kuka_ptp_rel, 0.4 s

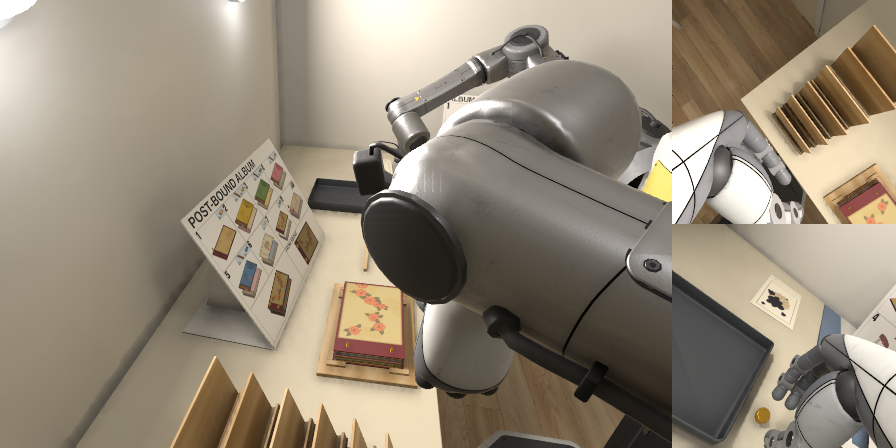R joints 100 91 -123 100 -107 76 -59, 493 -570 876, -2 4 -100, -2 -100 -4, 29, tips 15 28 134, 26 74 135, 7 74 135, -11 43 71. L joints 103 92 -87 110 -58 85 -50, 477 250 1125, 2 -76 -65, 2 -65 76, 10, tips 15 -31 134, 17 -69 135, 7 -47 80, -11 -43 71. Torso joints 649. Base. Camera 533 548 1411, 11 -85 -52, -99 -15 4

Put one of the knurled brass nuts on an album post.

R: PTP_REL {A1 -2.06, A2 0.88, A3 1.41, A4 -0.07, A5 -2.53, A6 -0.32, A7 0.28}
R: GRIP(29.7)
L: PTP_REL {A1 -0.14, A2 0.00, A3 -0.07, A4 0.11, A5 -0.10, A6 -0.21, A7 -0.01}
L: GRIP(10.6)
SET_torso({t1 1.6})
